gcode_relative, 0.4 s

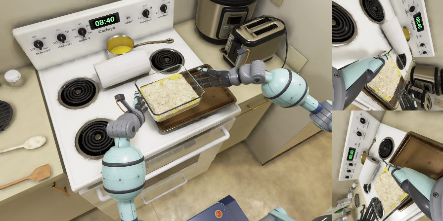R 658 -23 183, 21 97 -10, 63 -21 -75, 29, tips 56 104 75, 27 142 98, 5 154 102, -17 144 98. L 657 125 183, 18 -98 -10, -63 -19 75, 30, tips 55 -104 74, 27 -143 98, 4 -154 101, -18 -144 99. Camera 230 329 821, 48 -27 -84, -46 -89 2

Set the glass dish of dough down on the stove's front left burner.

T1 G91 G1 X-2.8 Y91.4 Z-0.1 A0.0 B0.0 C0.0 S14.1
T1 M100 (index) -1.9 -0.1 -1.3
T1 M100 (ring) -0.9 -0.4 -0.9
T2 G91 G1 X-3.1 Y91.6 Z0.6 A0.0 B0.0 C0.0 S14.9
T2 M100 (index) -0.2 0.2 -0.9
